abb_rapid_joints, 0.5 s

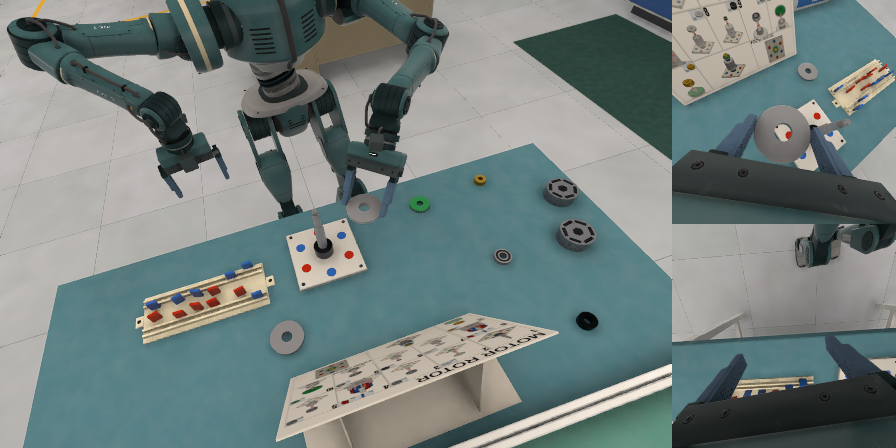R joints -21 109 10 128 98 -70 41, 331 -348 982, 0 0 -100, 0 100 0, 110. L joints 79 13 -75 67 -103 57 -2, 630 -50 1017, 38 -52 -76, -80 -59 1, 74. Torso joints 424. Base. Camera 1071 -259 1591, -59 19 -79, 43 89 -11
T_ROB_R: MoveAbsJ [-21.2,109.5,10.2,127.5,97.7,-69.7,41.5], vmax, fine, tool0;
T_ROB_R: g_MoveTo 110.0;
T_ROB_L: MoveAbsJ [78.7,13.2,-75.0,67.4,-103.4,56.8,-2.0], vmax, fine, tool0;
T_ROB_L: g_MoveTo 74.4;
Set_torso [424.3];
Set_base [0.0,0.0,0.0];

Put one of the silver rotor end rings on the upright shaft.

T_ROB_R: MoveAbsJ [-21.1,109.5,10.2,127.6,97.7,-69.7,41.5], vmax, fine, tool0;
T_ROB_L: MoveAbsJ [80.8,5.5,-76.4,70.9,-105.5,58.6,4.7], vmax, fine, tool0;
T_ROB_L: g_MoveTo 64.4;
